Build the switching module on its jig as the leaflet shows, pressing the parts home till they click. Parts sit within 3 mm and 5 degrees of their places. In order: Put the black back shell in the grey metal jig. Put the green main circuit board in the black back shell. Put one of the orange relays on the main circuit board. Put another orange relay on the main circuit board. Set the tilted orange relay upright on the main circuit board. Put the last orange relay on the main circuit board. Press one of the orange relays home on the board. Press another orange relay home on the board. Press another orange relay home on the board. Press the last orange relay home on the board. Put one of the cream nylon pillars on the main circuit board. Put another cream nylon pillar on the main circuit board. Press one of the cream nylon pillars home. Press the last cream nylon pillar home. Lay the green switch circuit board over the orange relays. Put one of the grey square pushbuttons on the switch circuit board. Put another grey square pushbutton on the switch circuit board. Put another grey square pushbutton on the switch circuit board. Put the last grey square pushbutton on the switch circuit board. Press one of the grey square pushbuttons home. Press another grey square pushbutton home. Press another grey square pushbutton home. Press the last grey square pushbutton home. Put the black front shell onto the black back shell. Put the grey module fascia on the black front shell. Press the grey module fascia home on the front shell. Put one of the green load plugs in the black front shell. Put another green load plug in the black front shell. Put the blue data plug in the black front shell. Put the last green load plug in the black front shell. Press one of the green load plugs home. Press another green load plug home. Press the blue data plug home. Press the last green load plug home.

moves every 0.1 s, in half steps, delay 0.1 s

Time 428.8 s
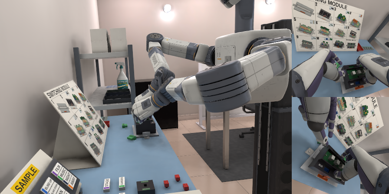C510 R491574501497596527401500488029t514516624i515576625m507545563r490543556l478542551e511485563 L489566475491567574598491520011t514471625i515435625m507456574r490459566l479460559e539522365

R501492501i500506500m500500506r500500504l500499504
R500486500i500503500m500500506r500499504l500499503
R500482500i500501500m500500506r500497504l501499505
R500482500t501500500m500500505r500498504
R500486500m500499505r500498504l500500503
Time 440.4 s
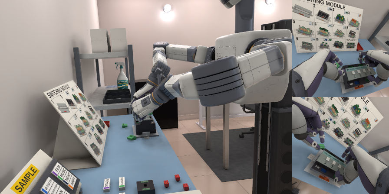C510 R490567503503600499401503488033t515513610i515580611m507543574r491540566l478539558e522494587 L489563477492571570598492520006t515468625i515438625m507456574r490460566l478461559e535517369

R467434584469516502500l500500501e605510593 L506480565446508497500e434412621
R461440597462518503500e619526592 L505488569442508499500e445414641
R460454601459520503500 L505496566442506499500e458428648
R457466604459522503500 L506504565445506498500e472448647
R462490592463518505500 L506514559450506498500e482480633
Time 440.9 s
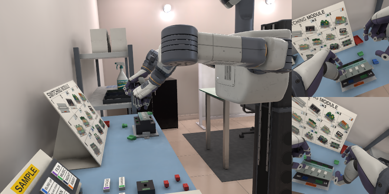C510 R480549525499595468400500504033t515513610i515580611m507543574r491540566l478539560e553500611 L490560493498597525599498516006t515468625i515438625m507456574r490460566l478461559e518494407

R468516574470514503500 L504528549459506498500e490510610
R480526546482510502500 L503530532473504497500e494528573
R490516520 L499516513
L499504501499500501500
R503500497500500500500
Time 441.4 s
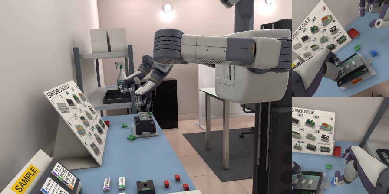C510 R474552538494587451401500513033t515513610i515580611m507543574r491540566l478539560e563505615 L491565502501600500599499513006t515468625i515438625m507456574r490460566l478461559e517497423

R501498499
L500500500500500500500
hold
L500504500
L499512501e499518499
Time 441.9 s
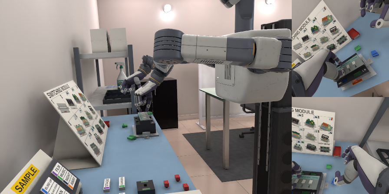C510 R474551538494587451401500513033t515513610i515580611m507543574r491540566l478539560e563505615 L491565501500600500599500513006t515468625i515438625m507456574r490460566l478461559e517497423

L500520503e497530497
L500522500e497534497
L500518500e497530497
Re500498500 L500520497e498532496
L500522497e498534493
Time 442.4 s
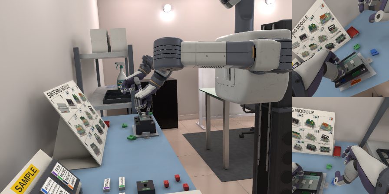C510 R474551538494587451401500513033t515513610i515580611m507543574r491540566l478539560e563505615 L491569502500600500599500513006t515469625i515438625m507456574r490460566l478461559e516505423

L501530496e500536494
L501536496e500534494
L501540496e501540496
Re500498500 L500540494e501538496
Lt500501500e501534499
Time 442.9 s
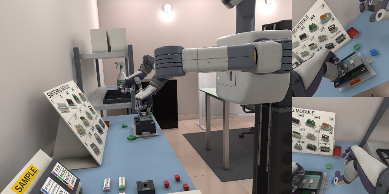C510 R475551538493587451401500513033t515513610i515580611m507543574r491540566l478539560e563504615 L491569502499600501599501513006t515468624i515438625m507456575r490460566l478461559e516511421

Le501534499
Le503538500
L500534497t500499500i500501500e503536500
L500520500t501490498i501509498m500500498r500500498l501500499e503530503
L500506500t502481495i503517494m500500497r500500497l501500497
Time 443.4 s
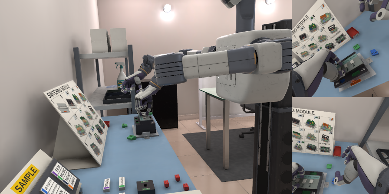C510 R475551538493587451401500513033t515513610i515580611m507543574r491540566l478539560e563505615 L491569501499600501599501513007t515469624i515438625m507456574r490460566l478461559e516516421

L499494501t502475491i504524490
L503480503t499507502i499493502m500500501r500500501l500500501
L501468501t499511503i498490503l500500502
L501474501i496490503
L500488500l500500501
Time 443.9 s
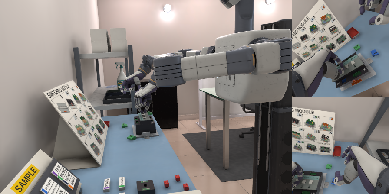C510 R474551538494587451401500513033t515513610i515580611m507543574r491540566l478539560e563505615 L491565502500600500599500513003t515466624i517440625m507456574r490460565l479461559e516515421

Li499499500
hold
hold
L495472493499508501500t500511500i500489500
L491448483494520503500t500513500i500486500
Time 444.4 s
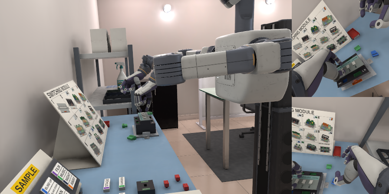C510 R474551538494587451401500513033t515513610i515580611m507543574r491540566l478539560e563505615 L491564502500600500599500512007t515469624i515438625m507456574r490460566l479461559e516514420

L484452470489534503500t500512500
L480480460486546504500e504468439
L474506452485554505500
L474524452483556506500
L475542450483556506500
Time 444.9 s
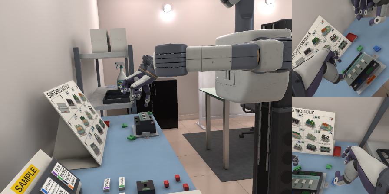C510 R474551538494587451401500513033t515513610i515580611m507543574r491540566l478539560e563505615 L486558492494599490597503475027t515482624i515424625m507456574r490460566l479461559e518507405

L475556450483556506500
L478568453485552505500
L479578457487548505500e517524448
L484580470492534503500e513530468
L489574482494520503500e506528487
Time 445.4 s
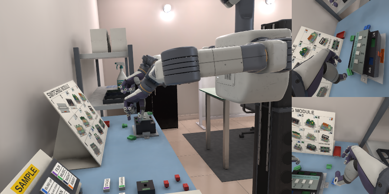C510 R474551538494587451401500513033t515513610i515580611m507543574r491540566l478539560e563505615 L480572481483597482577501437027t515482624i515424625m507456574r490460566l479461559e521512393

L495544493496510502500e503520497
hold
hold
hold
hold
hold
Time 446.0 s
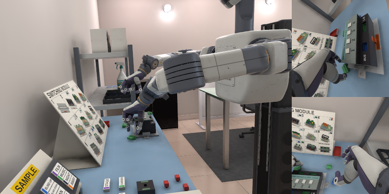C510 R474551538494587451401500513033t515513610i515580611m507543574r491540566l478539560e563505615 L479582478480596480571500429027t515482624i515424625m507456574r490460566l479461559e522516391

hold
L499500501
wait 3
L501510499
L501520499501498501500
L501526499
L500526500
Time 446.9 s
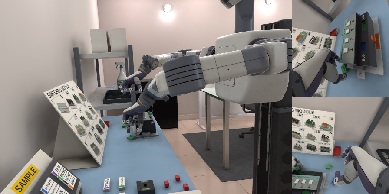C510 R474551538494587451401500513033t515513610i515580611m507543574r491540566l478539560e563505615 L479584478480596481571501430027t515482624i515424625m507456574r490460566l479461559e522517391

L500522500
L501518501
hold
hold
L500502500
hold
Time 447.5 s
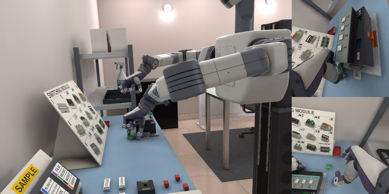C510 R474551538494587451401500513033t515513610i515580611m507543574r491540566l478539560e563505615 L479588478480596481571501430027t514483624i515424625m507456574r490460566l479461559e523521391

Lt501494500i500505500
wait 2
Lt501495500i500505500
Lt501495500i500505500
hold
Lt501497499i500502499
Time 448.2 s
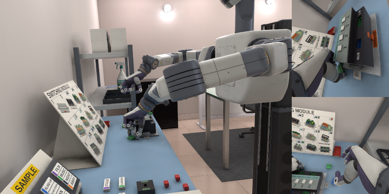C510 R474551538494587451401500513033t515513610i515580611m507543574r491540566l478539560e563505615 L479588478480596481571501430019t514478625i515430626m507456574r490460566l479461559e523521391

Lt501492498i501508498m500500499r500500499l500500499
Lt502486497i502513497m500500497r500500497l500500497
Lt502485497i502514497l501500497
L499500499t502485497m500500497r500500497
L494484492m500500497r500500497l501499498
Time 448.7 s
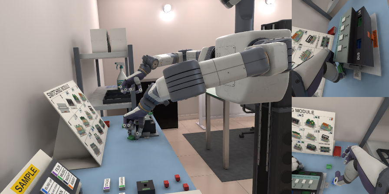C510 R474551538494587451401500513033t515513610i515580611m507543574r491540566l478539560e563505615 L479588478480596481571501430017t515476624i516432625m507456571r490460563l479461557e523521391

L485468484m500500497l501500498
L470466465t501490498i501509498m500500497r500500497l500500498
L459478450t501494499i500506499m500500497r500500497l500500498e511472467
L452492440m500500497
L452502440r499499498l500499499
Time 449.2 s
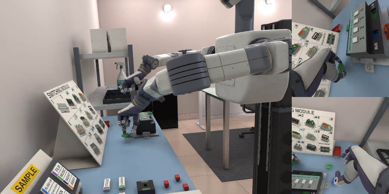C510 R474551538494587451401500513033t515513610i515580611m507543574r491540566l478539560e563505615 L471583468480596481571501430018t515476624i515431626m507456566r491460559l479460553e525515384

L464512454t500494499l500499499
L476516470
L489520485
L497520494
L499516499
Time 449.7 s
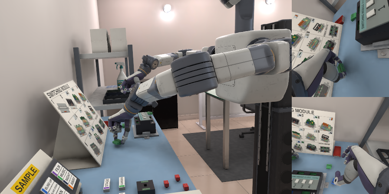C510 R474551538494587451401500513033t515513610i515580611m507543574r491540566l478539560e563505615 L466586461480596481571501430018t515476624i515431626m507456565r490459558l478459552e527516381

L499512501
L500506500
hold
hold
hold
Lt500497499i501503499
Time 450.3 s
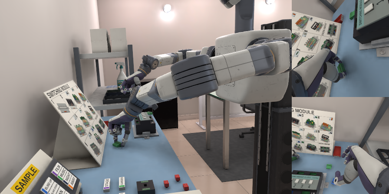C510 R474551538494587451401500513033t515513610i515580611m507543574r491540566l478539560e563505615 L466588461480596481571501430018t515476624i515431626m507456565r490459558l478459552e527518381

Lt500501500i500501500
Lt500502500i500498500
Lt500504500i500496500
Lt500506500i500493500m500500502r500500502l500500502
Lt500504500m500500505r500502503l500500503
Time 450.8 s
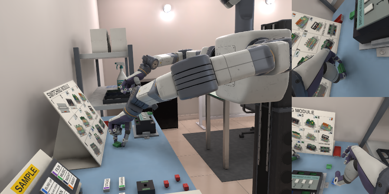C510 R474551538494587451401500513033t515513610i515580611m507543574r491540566l478539560e563505615 L466588461480596481571501430023t515480624i515428626m507456565r490459558l478459552e527518381

Li500497500m500500506r500501506l500501503
Lm500500506l500500503
L501502501493500505500m499500504
L504502504482500516500r500500502l500500502
L505504507472500528500m500500502r500500502
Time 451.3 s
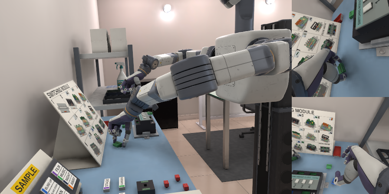C510 R474551538494587451401500513033t515513610i515580611m507543574r491540566l478539560e563505615 L466588461476594475571500430028t515483624i515424626m506456573r490460564l478459557e526518383

L506504508465500536500m500500501e482508541
L506506508461500540500l501500501e480508549
L506508505461500540500e480510555
L506508505465500539500
L506508505469500534500l500501501
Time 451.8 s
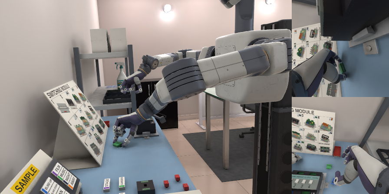C510 R474551538494587451401500513033t515513610i515580611m507543574r491540566l478539560e563505615 L466589461448568448571501430028t515483624i515424626m506456574r490460566l479460558e522521394

L503506503477500522500
L501504501488500511500
hold
hold
hold
hold
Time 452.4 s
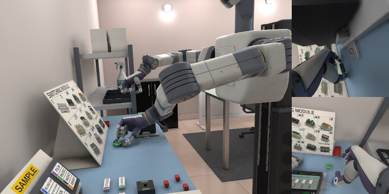C510 R474551538494587451401500513033t515513610i515580611m507543574r491540566l478539560e563505615 L466589461442556441571501430028t515483624i515424626m506456574r490460566l478461559e520523399

L499500499
L498500496499500499500
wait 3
Lt501495500i500505500
hold
Lt500495500i500505500
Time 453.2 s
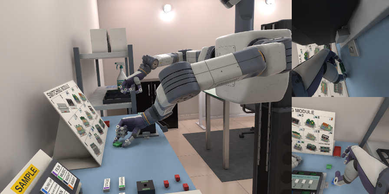C510 R474551538494587451401500513033t515513610i515580611m507543574r491540566l478539560e563505615 L466589461442556441571500430025t515481624i515426626m506456574r490460566l478461559e520523399

Lt500496500i500506500
Lt500496500i500506500
Lt500496500i500506500
Lt500494499i500506499l501500500
Lt501488497i502512496m500500497r500499498l501500498
Lt501482495i502517494r500500497
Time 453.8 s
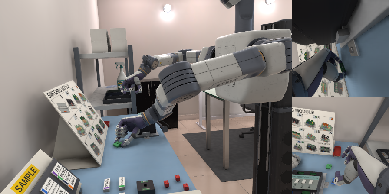C510 R474551538494587451401500513033t515513610i515580611m507543574r491540566l478539560e563505615 L466589461442556441571500430019t515477625i515431626m506456574r490460566l478461559e520523399

Lm500500497l501500497
L501488501501502499500t501481495i502517495m500500497r500500497
L503464506504504493500m500500497r500500497l501500498
L505448513509506481500m500500497l500500498
L510446522514510470500m500500497r500500497l500500498e502446474
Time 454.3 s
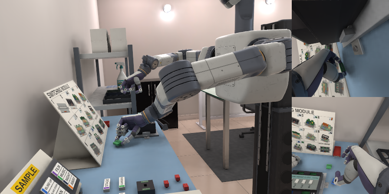C510 R474551538494587451401500513033t515513610i515580611m507543574r491540566l478539560e563505615 L466585462443559443570499428017t515476624i515432625m506456569r490460561l479461555e521519396

L513450528518514459500
L514452532522518452500m500500497r500499497l500499498
L516458533523518451500
L514462532523516454500m500500497r500499498l500499498
L513470531522516455500
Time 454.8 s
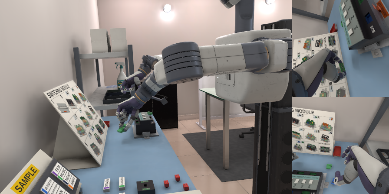C510 R474551538494587451401500513033t515513610i515580611m507543574r491540566l478539560e563505615 L471574470464586463556488418017t515476624i515432625m506456565r490460558l479460553e522507390

L513472531522516455500
L513476531522516455500m500499499r500499499l500499499
L513478531520516454500
L513480533522516452500
L514482535523516451500r499498499
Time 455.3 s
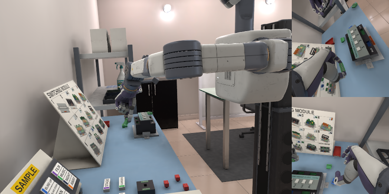C510 R474551538494587451401500513033t515513610i515580611m507543574r491540566l478539560e563505615 L475567479498599484539486409017t515476624i515432625m506455563r490459557l478458551e521510393

L514486535523518451500
L514490535523518451500
L514494535523518451500e491540557
L513502533523518454500
L510516528518514462500
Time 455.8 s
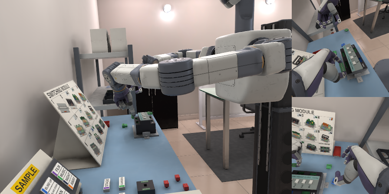C510 R474551538494587451401500513033t515513610i515580611m507543574r491540566l478539560e563505615 L480564489540592502519494402017t515476624i515432625m506455563r490457556l478458551e518521406

L508536521513510471500
L505536513506504484500
L503522506503502494500
hold
hold
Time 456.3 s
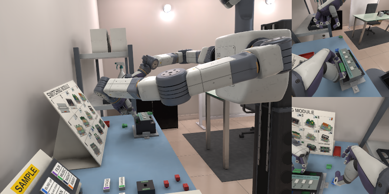C510 R474551538494587451401500513033t515513610i515580611m507543574r491540566l478539560e563505615 L482570493556583507512500401017t515476624i515432625m506455563r490457556l478458551e518527414

hold
L501500499504498504500
L504500498509498508500
L504500498507500507500
hold
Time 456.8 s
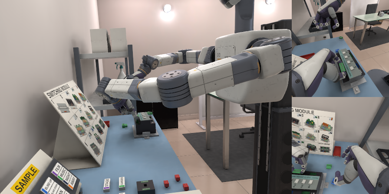C510 R474551538494587451401500513033t515513610i515580611m507543574r491540566l478539560e563505615 L483570493552585511512505401017t515476624i515432625m506455563r490457556l478458551e519529411

Lt503482496
L499504501
hold
L500506500
L500506500
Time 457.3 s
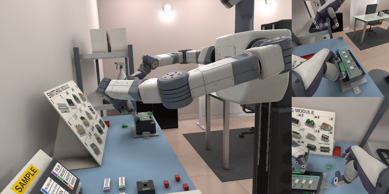C510 R474551538494587451401500513033t515513610i515580611m507543574r491540566l478539560e563505615 L482571493552585511512505401017t516476624i515432625m506455563r490457556l478458551e519529411

L500506500
hold
hold
hold
L500504500t501482495
L500506500
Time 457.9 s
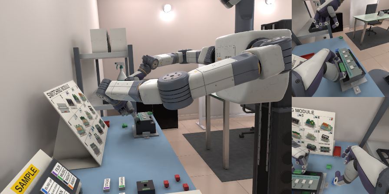C510 R474551538494587451401500513033t515513610i515580611m507543574r491540566l478539560e563505615 L482572493552585511512505401017t516476624i515432625m506455563r490457556l478458551e519530411

L500508500
L500506500
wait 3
Lt500491498i501509498
Lt500501500i500501500
Lt500502500i500498500
Lt500504500i500496500
